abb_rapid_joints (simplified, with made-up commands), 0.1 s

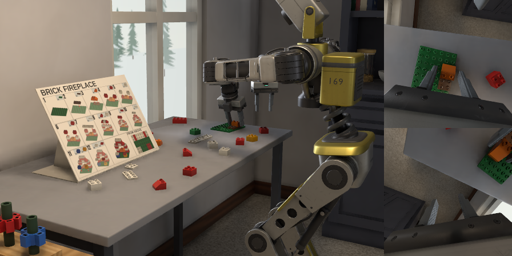R joints 105 82 -115 122 -93 81 -88, 340 -350 71, 0 0 -100, 80 60 0, 50. L joints 83 -11 -100 65 -84 59 -25, 407 -200 30, -6 -37 -93, -99 15 0, 50. Torso joints 306. Base. Camera -439 1731 479, 47 -86 -22, -88 -48 0
T_ROB_R: MoveAbsJ [105.4,82.4,-114.9,121.8,-93.3,80.7,-87.7], v10, fine, tool0;
T_ROB_R: g_MoveTo 49.6;
T_ROB_L: MoveAbsJ [82.7,-10.7,-100.2,65.4,-83.8,58.9,-24.7], v10, fine, tool0;
T_ROB_L: g_MoveTo 49.6;
Set_torso [306.4];
Set_base [0.0,0.0,0.0];

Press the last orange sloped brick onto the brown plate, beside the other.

T_ROB_R: MoveAbsJ [105.0,82.3,-115.2,121.7,-93.7,80.0,-87.6], v20, fine, tool0;
T_ROB_L: MoveAbsJ [85.9,-9.3,-100.0,67.7,-81.6,59.9,-23.9], v150, fine, tool0;
Set_torso [310.1];
Set_base [0.1,0.0,0.0];
